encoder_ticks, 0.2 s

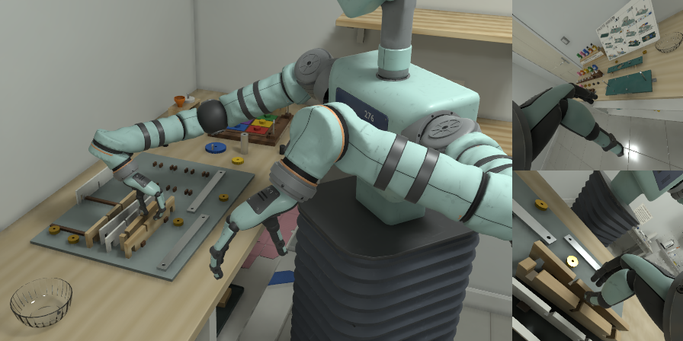R joints 50 42 -31 59 142 -141 -62, 478 -296 69, 0 0 -100, -70 71 0, 20, tips 13 23 104, 18 55 105, 3 55 105. L joints 70 88 -42 114 108 -94 74, 484 316 361, 0 0 -100, -100 0 0, 81, tips 13 10 103, 18 -89 104, 3 -90 105. Torso joints 295. Base. Camera 738 865 828, -38 -79 -48, -91 42 2
2614,2525,1700,2717,3663,449,1343,20,13,23,104,18,55,105,3,55,105,2849,3048,1572,3340,3277,982,2887,81,13,10,103,18,-89,104,3,-90,105,295,0,0,2048

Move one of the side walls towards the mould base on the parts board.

2611,2517,1706,2706,3645,454,1329,16,13,23,105,18,56,105,3,55,106,2849,3048,1572,3340,3277,982,2887,81,13,10,103,18,-89,104,3,-90,105,295,0,0,2048
